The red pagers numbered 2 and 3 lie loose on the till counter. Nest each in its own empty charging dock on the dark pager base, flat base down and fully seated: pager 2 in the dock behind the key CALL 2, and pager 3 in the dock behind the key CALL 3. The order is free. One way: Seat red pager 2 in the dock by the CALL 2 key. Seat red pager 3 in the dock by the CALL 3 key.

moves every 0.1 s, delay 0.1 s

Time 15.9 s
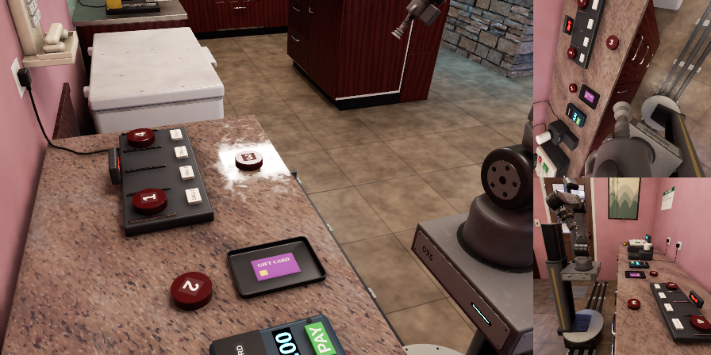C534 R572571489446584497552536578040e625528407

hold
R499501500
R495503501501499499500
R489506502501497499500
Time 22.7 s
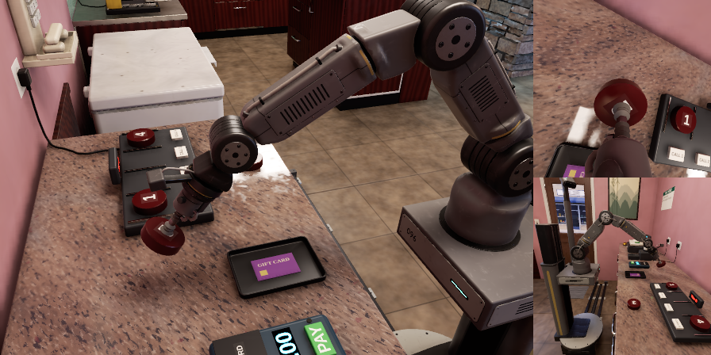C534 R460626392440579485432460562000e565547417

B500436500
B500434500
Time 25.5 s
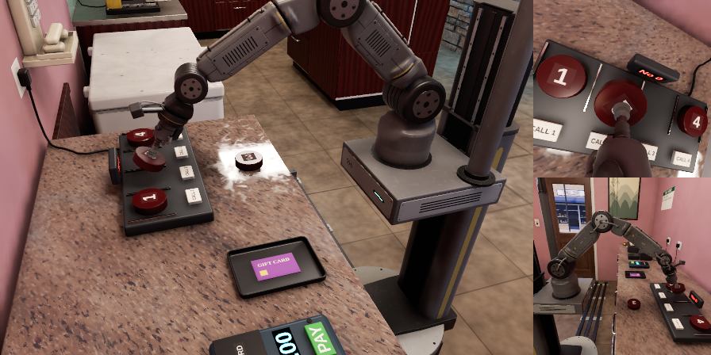C534 R435634463450586488428467561000e536553486

R494513498504500482500
R494514499504500482500
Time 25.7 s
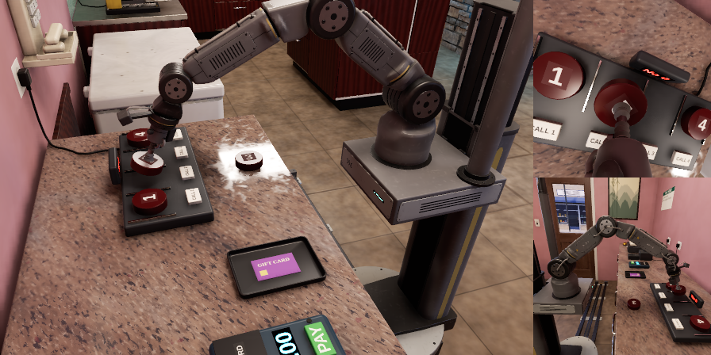C534 R434637463463592491424475560000e531558484

R495514500503500483500
R497514500503500484500
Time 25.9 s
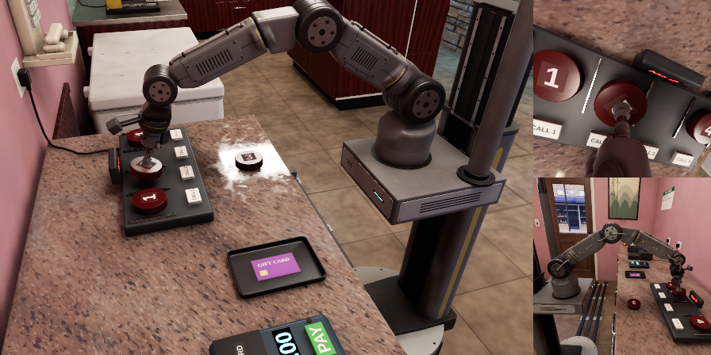C534 R432640462476597494421484559000e526566483

R499512500502500490500
R500509500
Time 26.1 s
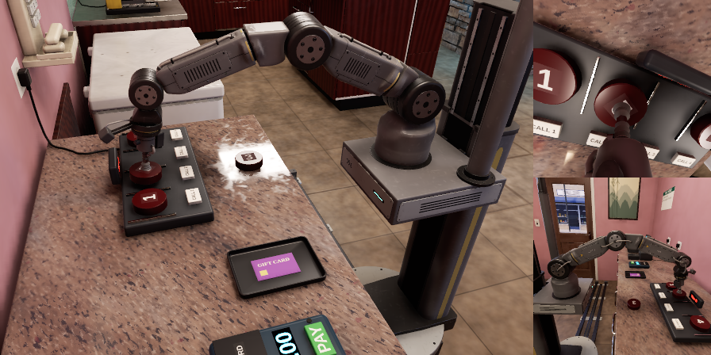C534 R432643462488599497420492559000e521575482

R501503500
hold
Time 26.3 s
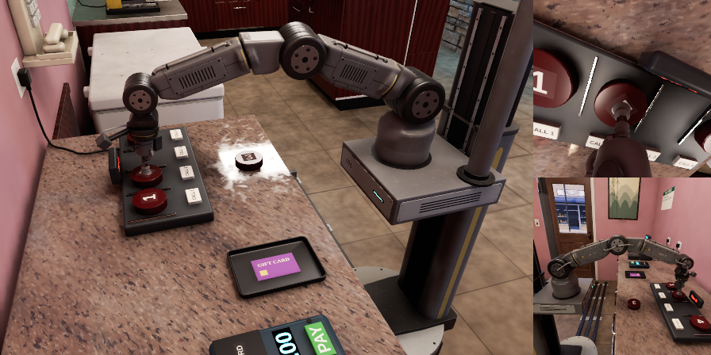C534 R431645462491600497419494559000e520578482

hold
R500502499500500500530
